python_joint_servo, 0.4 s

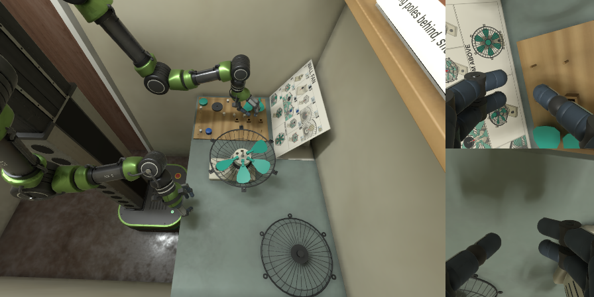R joints -10 -27 125 -40 -79 -83, 374 -240 107, 34 7 -94, -21 98 -1, 34, tips 0 -26 146, 12 25 146, -12 25 147. L joints -2 16 92 -1 -111 -21, 629 176 155, 55 -23 -80, -74 30 -60, 24, tips 0 21 145, 12 -20 147, -12 -20 147. Torso joints 717. Base. Camera 508 -451 877, -1 51 -86, 100 3 0
right.servo_j([-0.175, -0.475, 2.182, -0.706, -1.386, -1.456])
right.gripper.move(0.034)
right.move_thumb(0.000, -0.026, 0.146)
right.move_index(0.012, 0.025, 0.146)
right.move_middle(-0.012, 0.025, 0.147)
left.servo_j([-0.031, 0.281, 1.599, -0.018, -1.937, -0.365])
left.gripper.move(0.024)
left.move_thumb(0.000, 0.021, 0.145)
left.move_index(0.012, -0.020, 0.147)
left.move_middle(-0.012, -0.020, 0.147)
torso.move(0.717)
base.move(0.000, 0.000, 0.000)

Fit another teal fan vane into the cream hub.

right.move_thumb(0.000, -0.027, 0.145)
left.servo_j([0.116, 0.295, 1.510, 0.349, -1.875, 0.157])
